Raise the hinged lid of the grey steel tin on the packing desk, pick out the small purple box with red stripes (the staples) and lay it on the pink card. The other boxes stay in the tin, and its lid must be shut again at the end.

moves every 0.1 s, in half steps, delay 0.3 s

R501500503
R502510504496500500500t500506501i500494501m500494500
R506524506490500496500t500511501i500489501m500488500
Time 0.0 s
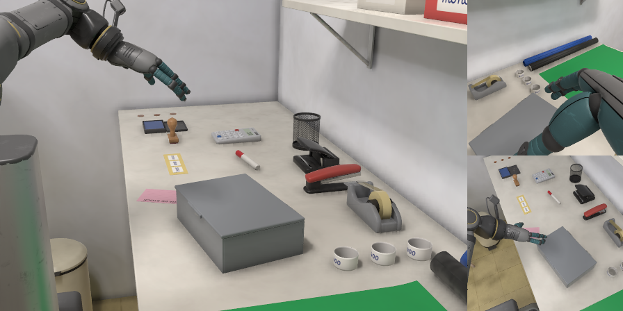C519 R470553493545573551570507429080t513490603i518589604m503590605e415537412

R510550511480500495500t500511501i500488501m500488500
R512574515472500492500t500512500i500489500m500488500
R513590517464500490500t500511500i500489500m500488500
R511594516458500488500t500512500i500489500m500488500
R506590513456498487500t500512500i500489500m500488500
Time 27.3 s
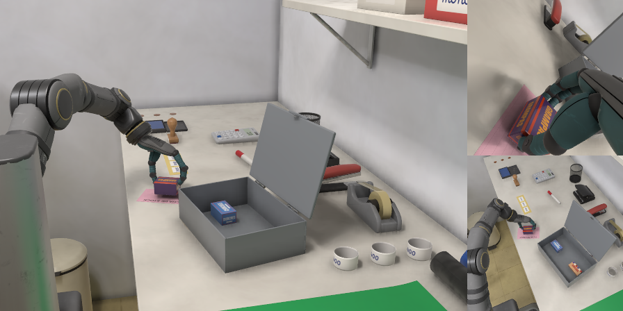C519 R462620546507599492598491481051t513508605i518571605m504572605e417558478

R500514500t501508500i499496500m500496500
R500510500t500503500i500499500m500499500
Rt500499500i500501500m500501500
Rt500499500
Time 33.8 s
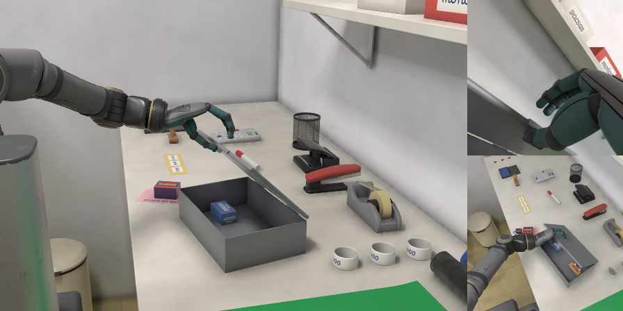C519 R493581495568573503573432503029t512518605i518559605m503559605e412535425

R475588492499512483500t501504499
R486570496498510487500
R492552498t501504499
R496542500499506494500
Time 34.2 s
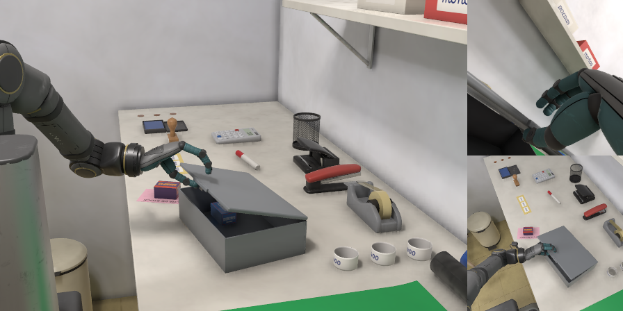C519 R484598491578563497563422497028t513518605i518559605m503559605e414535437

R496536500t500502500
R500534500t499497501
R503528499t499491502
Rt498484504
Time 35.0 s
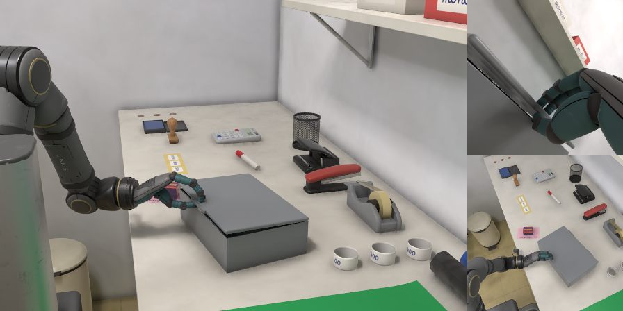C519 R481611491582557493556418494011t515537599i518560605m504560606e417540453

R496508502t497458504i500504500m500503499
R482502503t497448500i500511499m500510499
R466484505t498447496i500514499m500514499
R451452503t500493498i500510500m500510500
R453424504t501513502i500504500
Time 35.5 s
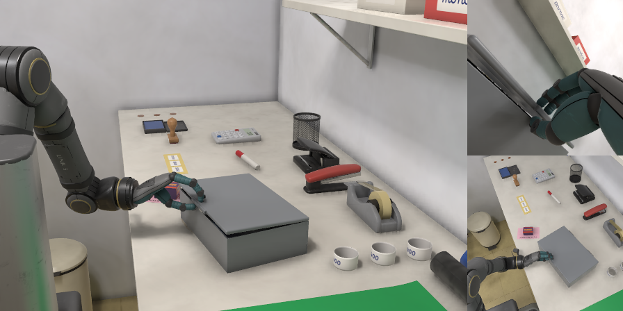C519 R481612490582557492557418494032t513517605i518562605m503562605e417540453

R467402501
R483400501t501511501
R494414499
R498442499t500503500
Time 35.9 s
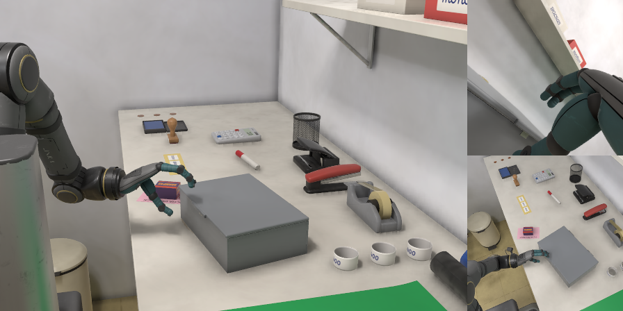C519 R474604491581557492557418494063t512497604i518573605m503573605e415538448

R500468500
hold
hold
hold
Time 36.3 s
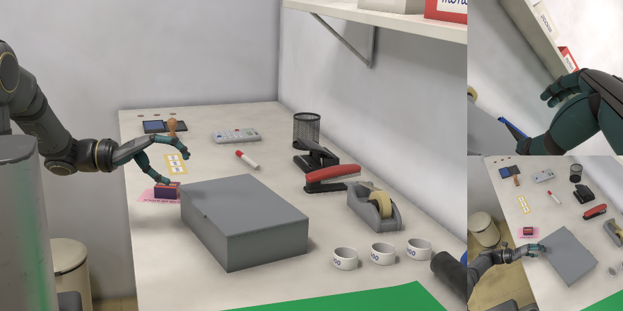C519 R472591491581558492557418494055t513505604i518573605m503573605e412535435

hold
hold
hold
R502502501
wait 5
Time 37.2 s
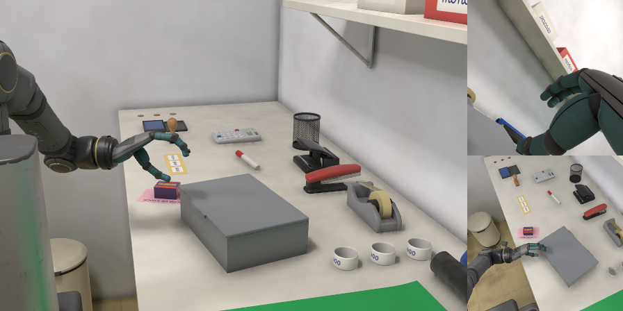C519 R472590491582557492557418494055t513506604i518573605m503573605e412535434

hold
hold
hold
hold
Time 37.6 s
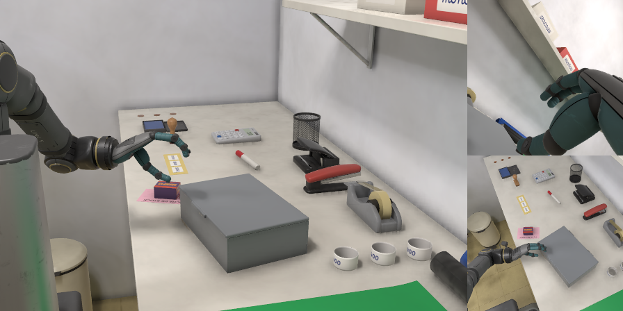C519 R472590491582557492557418494055t513506604i518573605m503573605e412535434

hold
hold
hold
hold
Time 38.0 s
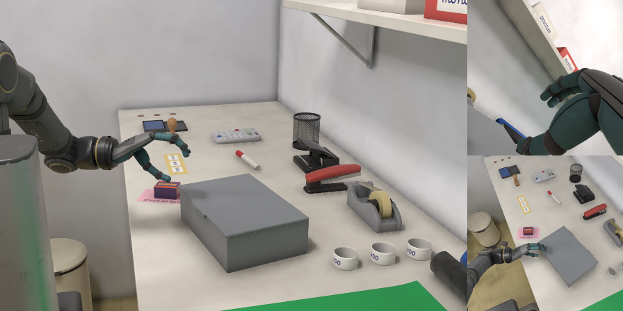C519 R472590491582557492557418494055t513506604i518573605m503573605e412535434

done
